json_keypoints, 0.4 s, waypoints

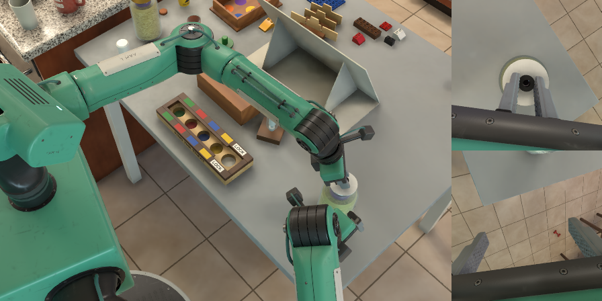R 548 -245 1097, 42 1 -91, 88 24 41, 110. L 677 -86 1036, 37 -20 -91, -48 -88 -1, 20. Base. Camera 179 -531 2085, 22 51 -83, 90 -43 -2
{"right": {"points": [497.3, -246.4, 1206.0, 491.1, -260.5, 1070.4, 605.3, -229.5, 1124.3]}, "left": {"points": [632.5, -61.9, 1144.9, 667.7, -103.3, 1036.0, 687.1, -68.1, 1036.3]}, "base": [0.0, 0.0, 0.000]}

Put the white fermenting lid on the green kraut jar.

{"right": {"points": [497.2, -246.2, 1206.2, 491.0, -260.5, 1070.6, 605.2, -229.4, 1124.4]}, "left": {"points": [632.1, -61.6, 1144.8, 663.7, -109.2, 1035.9, 689.9, -61.8, 1036.2]}, "base": [-0.1, 0.0, 0.000]}
